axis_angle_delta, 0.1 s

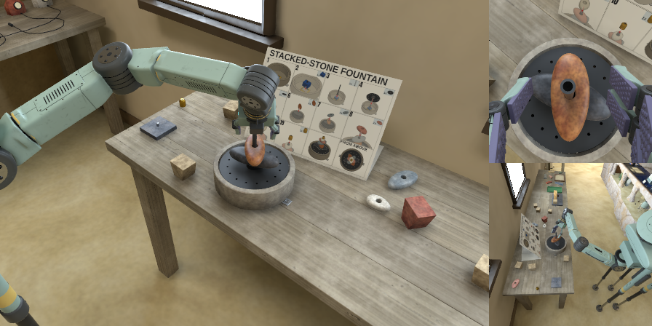R 748 -352 196, 43 36 -83, 64 -77 0, 78. Base. Camera 123 -852 785, 57 49 -66, 65 -76 0

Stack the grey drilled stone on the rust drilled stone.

position: 0.8 -0.6 4.6; rotation: 0.00 0.00 -1.00 3.1; gripper: 7.5
base: 0.0 0.0 0.0
